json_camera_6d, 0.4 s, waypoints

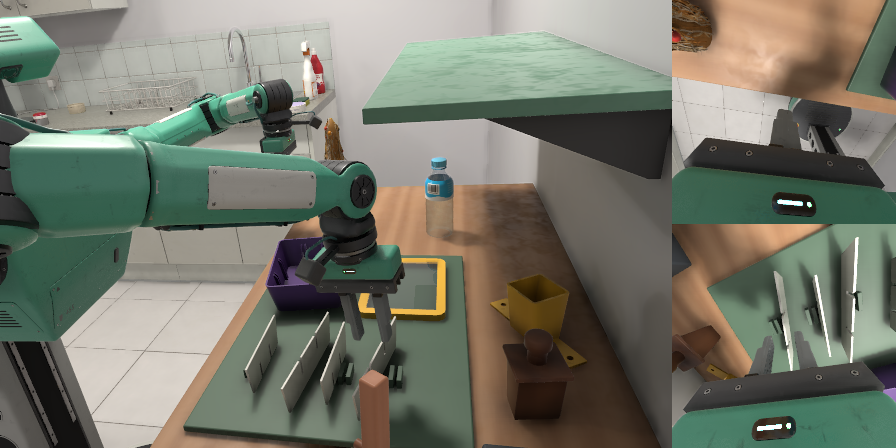R 49 147 676, 22 91 36, -90 5 43, 30. L -123 -100 1195, 10 91 40, -19 41 -89, 0. Base. Camera 514, -10 -91 -41
{"right": {"position": [0.049, 0.147, 0.676], "rotation": [-0.375, 0.415, -0.829, -0.901, 0.046, 0.431], "gripper": 0.030}, "left": {"position": [-0.123, -0.100, 1.195], "rotation": [0.977, -0.011, -0.212, -0.189, 0.412, -0.891], "gripper": 0.000}, "base": [0.000, 0.000, 0.000]}

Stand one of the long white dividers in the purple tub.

{"right": {"position": [0.053, 0.160, 0.683], "rotation": [-0.395, 0.419, -0.818, -0.891, 0.041, 0.451], "gripper": 0.030}, "left": {"position": [-0.117, -0.101, 1.209], "rotation": [0.975, -0.013, -0.221, -0.196, 0.412, -0.890], "gripper": 0.000}, "base": [0.000, 0.000, 0.000]}
